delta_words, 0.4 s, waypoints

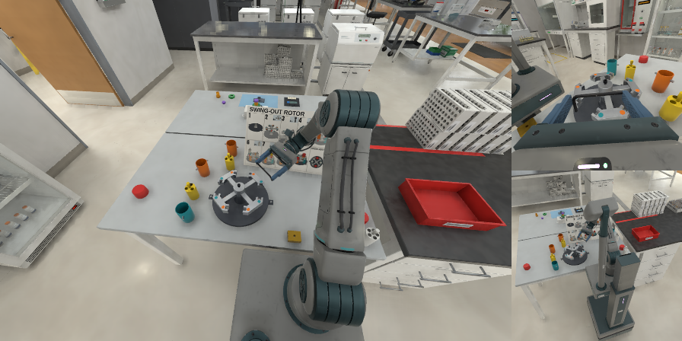R 41 526 450, -77 31 -56, -59 0 81, 93. Base. Head 6 50. Camera 689, 0 76 64, 100 0 0

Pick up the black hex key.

R left 80 down 1 near 4 tipnear 7 cw 13 tipleft 12 close 10 B500500500
